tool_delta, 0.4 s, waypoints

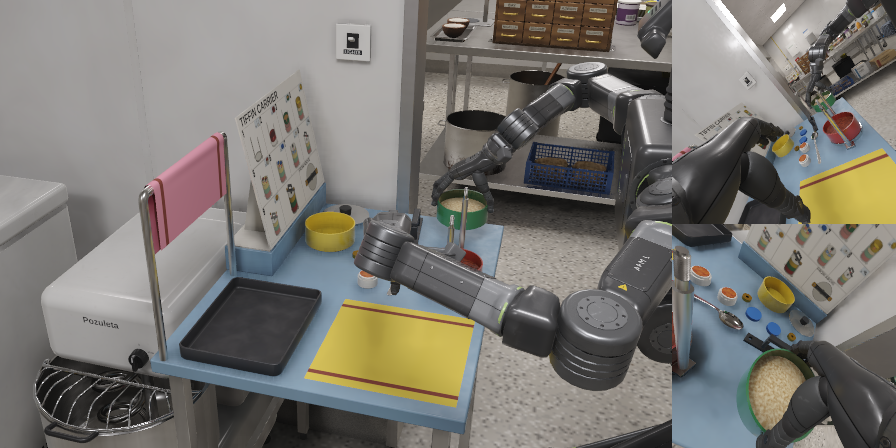R 300 731 1540, 0 100 0, -96 0 29, 96, tips 16 -16 120, 22 114 119, 3 112 123, -13 108 121, -28 106 101. L 105 613 1082, 6 87 50, -10 50 -86, 96, tips 15 12 123, 21 -106 124, 4 -106 125, -13 -107 122, -28 -104 102. Base. Camera 1642, 0 45 89, 100 0 0

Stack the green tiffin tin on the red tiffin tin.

R500499469500500500500t496510502i499488504m501489502r502495501l500500499 L500500500 B500500500
